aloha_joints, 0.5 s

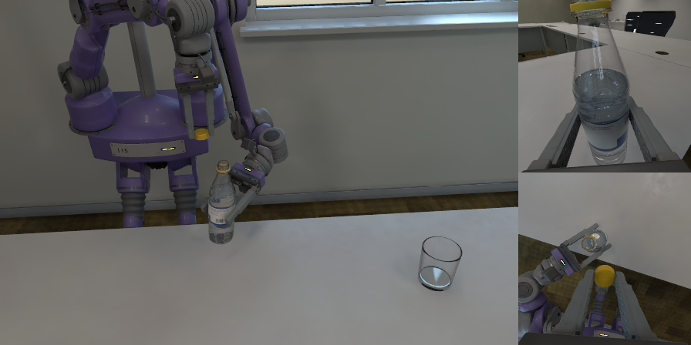R joints -39 38 71 -5 84 -154, 471 209 306, 0 0 -100, 23 -97 0, 31. L joints 27 36 155 79 66 95, 504 232 113, 74 -61 -28, -61 -79 9, 58. Torso joints 281. Camera 1373 280 768, -84 5 -54, 7 100 -2
[0.477, 0.626, 2.707, 1.375, 1.149, 1.660, 0.72, -0.678, 0.670, 1.245, -0.086, 1.460, -2.692, 0.38, 0.281]

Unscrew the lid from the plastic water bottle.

[0.534, 0.697, 2.627, 1.406, 0.989, 1.951, 0.68, -0.678, 0.668, 1.247, -0.086, 1.460, -2.691, 0.30, 0.282]
